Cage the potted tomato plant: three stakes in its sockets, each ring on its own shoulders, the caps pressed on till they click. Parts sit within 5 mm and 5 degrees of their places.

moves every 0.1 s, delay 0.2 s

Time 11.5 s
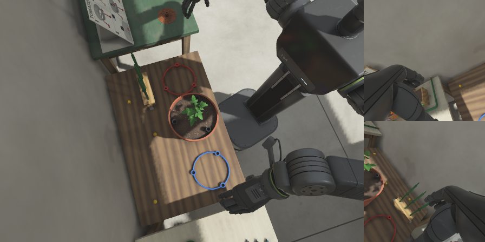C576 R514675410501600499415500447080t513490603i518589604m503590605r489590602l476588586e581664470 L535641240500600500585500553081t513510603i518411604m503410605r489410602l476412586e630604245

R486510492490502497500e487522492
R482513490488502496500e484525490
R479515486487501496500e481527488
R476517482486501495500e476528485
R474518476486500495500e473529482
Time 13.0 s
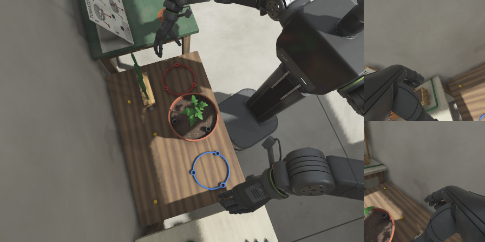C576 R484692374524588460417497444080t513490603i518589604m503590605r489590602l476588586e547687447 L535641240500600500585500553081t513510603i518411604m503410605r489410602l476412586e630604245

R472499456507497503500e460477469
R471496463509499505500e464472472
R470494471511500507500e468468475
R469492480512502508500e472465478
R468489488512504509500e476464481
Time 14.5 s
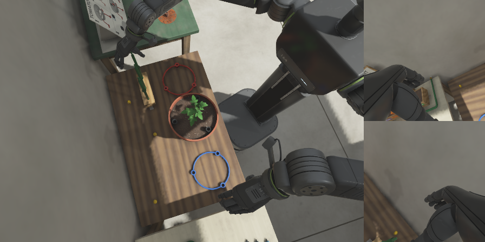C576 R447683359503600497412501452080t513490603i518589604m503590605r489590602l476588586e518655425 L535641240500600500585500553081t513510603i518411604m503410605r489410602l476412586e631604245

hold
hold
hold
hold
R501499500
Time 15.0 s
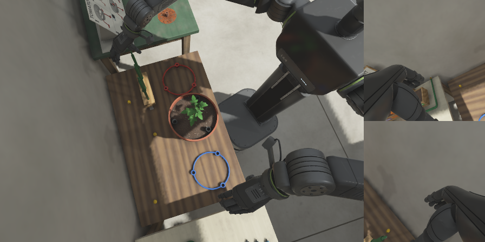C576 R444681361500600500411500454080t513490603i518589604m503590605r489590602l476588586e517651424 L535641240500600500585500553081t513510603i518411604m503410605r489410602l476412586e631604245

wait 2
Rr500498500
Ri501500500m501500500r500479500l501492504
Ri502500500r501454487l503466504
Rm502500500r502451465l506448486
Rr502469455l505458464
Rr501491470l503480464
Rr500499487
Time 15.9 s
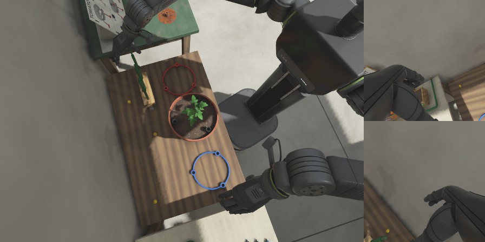C576 R444681361500600500411500454080t513490603i519589604m505590605r490544588l479552589e517651424 L535641240500600500585500553081t513510603i518411604m503410605r489410602l476412586e631604245

hold
R503502500t500503501i500494501m500497500r500499498l500501496
R506513501t500509501i500488501m500491500
R507528502t500511501i500486501m500488500
R504545501t500512500i500488500m500488500
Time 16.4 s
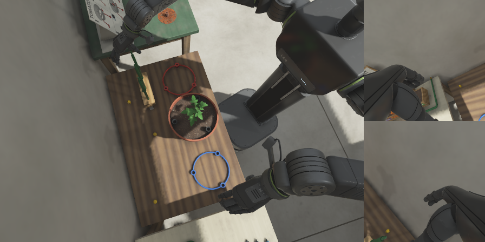C576 R444681361500600500411500454080t513490603i520587605m505589605r491534556l482532552e517651424 L535641240500600500585500553081t513510603i518411604m503410605r489410602l476412586e631604245

R500558500t500511500i500489500m500488500
R499566499499500499500t500512500i500489500m500488500
R499568499t500513500i500489500m500488500
R501562500t500512500i500495500m500489500e501518495
R502551501t500505500i500495500m500495500e500515494
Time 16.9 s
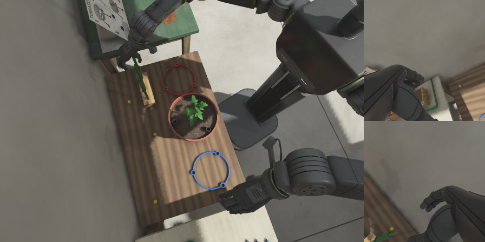C576 R445699361500600500411500454047t513508605i520567606m505570605r491533556l482533550e518658426 L535641240500600500585500553081t513510603i518411604m503410605r489410602l476412586e630604245

R503532501t500503500m500496500
R502516500t500503499i500497499m500498499
Rt501513497i500493498m500492498r500501498l500500498
Rt500503500i500499500m500498500r500501500l501500500
Rt500508498i500496499m500496499r500500499l500500499
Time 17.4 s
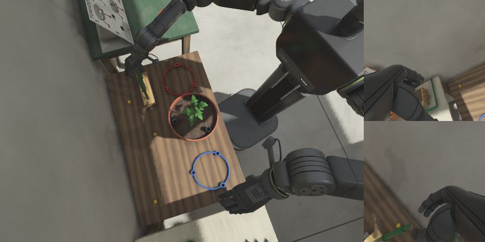C576 R445718361501600500411501454027t513519604i520558605m505559605r491533556l482533550e519663424 L535641240500600500585500553081t513510603i518411604m503410605r489410602l476412586e631604245

Rt499494501i500504501m500504501r500500501l500500501
Rm500503501
R502498500
R503497501
hold
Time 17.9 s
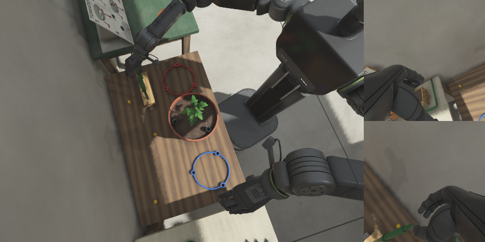C576 R445718361501600500411500454022t513522604i520557605m505558605r491534555l482533550e519664424 L535641240500600500585500553081t513510603i518411604m503410605r489410602l476412586e631604245

hold
hold
R502501500
R501512500
R501525500
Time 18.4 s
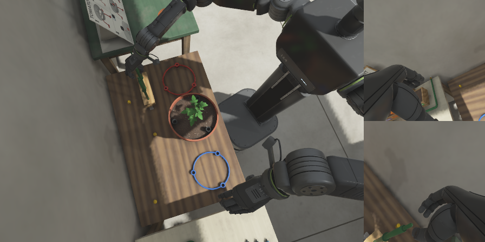C576 R445718361501600500411500454026t512520604i520559605m505558605r491534555l482533550e519663425 L535641240500600500585500553081t513510603i518411604m503410605r489410602l476412586e631604245

R501536500500501501500
R501542500t500502500i500497500m500497500
R502542500501500501500t500505500i500495500m500495500
R502537500i500495500m500495500
R501525501t500504500i500494500m500495500
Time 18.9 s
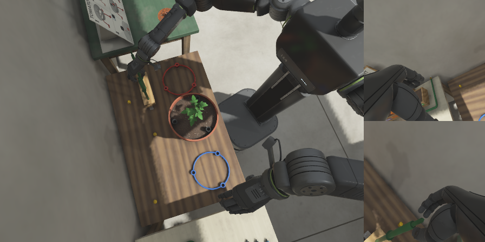C576 R445730361500600499411500455023t512521604i520557605m505557605r491534555l482533550e519667423 L535641240500600500585500553081t513510603i518411604m503410605r489410602l476412586e630604245

Rt500503500i500494500m500495500
Rt500503501i500494500m500495500
R502501500t500503501i500494500m500494500
Rt500499500i500494500m500494500
Rt501505498i500498499m500498499
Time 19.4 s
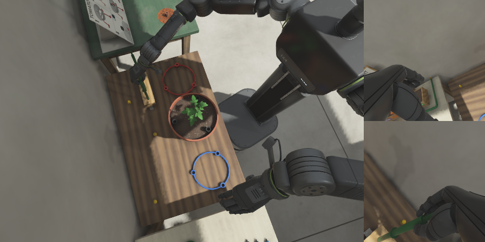C576 R445738361500600500411500454010t512526605i520549606m505549606r491534555l482533550e519672420 L535641240500600500585500553081t513510603i518411604m503410605r489410602l476412586e631604245

Rt501511497i499498498m500498498r500500499l501500499
Rt502517495i499497498m499497497r500500497l501500498
Rt501514496i499495498
R501497501m499494497l501500498
R501484501t501511496i498493497r500500498l501500498
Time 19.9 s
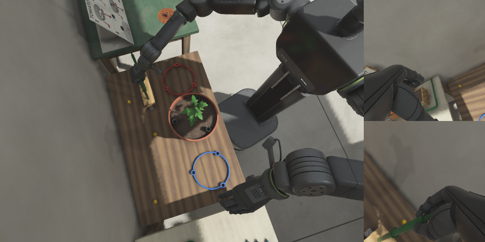C576 R445738361500600500411500454007t513528604i520548606m505548605r492534554l482533549e519672420 L535641240500600500585500553081t513510603i518411604m503410605r489410602l476412586e630604245

R501468500r500500498
R502450500r500500498l500500498
R503437499e498475511
R507432494500498500500i499494498m500495498r500500498l500500498e497473509
R511431487500494500500
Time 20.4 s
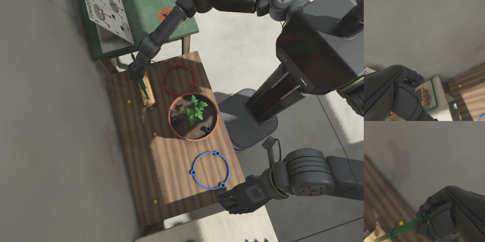C576 R445728361500600500411500454007t513527604i520547605m505548605r492534551l483533546e519669422 L535641240500600500585500553081t513510603i518411604m503410605r489410602l476412586e631604245

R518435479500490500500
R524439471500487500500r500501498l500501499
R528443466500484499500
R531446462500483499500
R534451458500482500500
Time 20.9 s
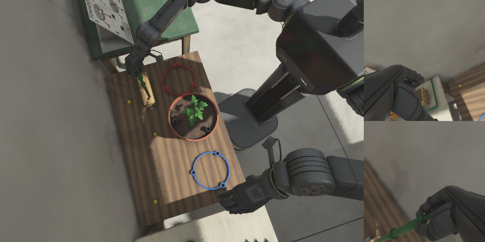C576 R450702354499600500416499445007t513528604i520548605m505548605r492534548l482534544e519659425 L535641240500600500585500553081t513510603i518411604m503410605r489410602l476412586e630604245

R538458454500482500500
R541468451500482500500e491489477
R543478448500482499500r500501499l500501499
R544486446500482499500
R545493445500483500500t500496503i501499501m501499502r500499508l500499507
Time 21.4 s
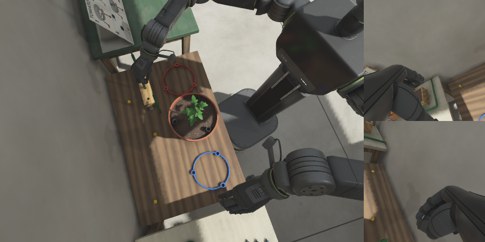C576 R464685337499600500432500427000t513536602i519543604m505543603r492534548l482534544e516654420 L535641240500600500585500553081t513510603i518411604m503410605r489410602l476412586e630604245

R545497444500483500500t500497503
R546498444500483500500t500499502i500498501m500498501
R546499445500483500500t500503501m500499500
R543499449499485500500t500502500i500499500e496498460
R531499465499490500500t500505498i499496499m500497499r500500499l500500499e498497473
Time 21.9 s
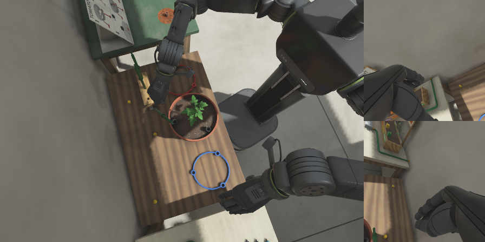C576 R482683314499600501452500412000t513533604i520543606m505542605r492534555l482533550e513654407 L535641240500600500585500553081t513510603i518411604m503410605r489410602l476412586e630604245

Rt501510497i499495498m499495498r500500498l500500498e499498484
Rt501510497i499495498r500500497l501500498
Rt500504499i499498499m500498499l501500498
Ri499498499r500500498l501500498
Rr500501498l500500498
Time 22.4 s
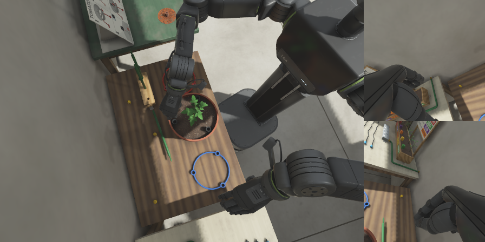C576 R491683303499600500462500408000t513536604i520541605m505541605r492534553l482533548e512653397 L535641240500600500585500553081t513510603i518411604m503410605r489410602l476412586e631604245

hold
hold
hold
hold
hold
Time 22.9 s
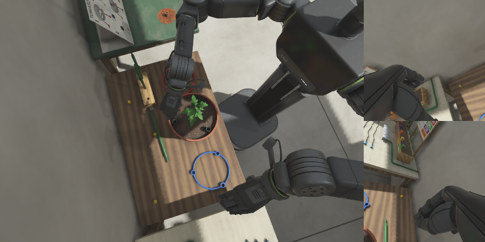C576 R491683303499600500462500408000t513535605i520542605m505541605r492535551l482533546e512653397 L535641240500600500585500553081t513510603i518411604m503410605r489410602l476412586e631604245

hold
hold
R493499513500502500500t500503499i500499500m500500499
R485499527500505500500t500496500i501505501m500506500r500500502l500500501
R475499543500508500500t500488500i501511500m500514500r500499504
R468499553500510500500t500485500i500515500m500515500l500500501
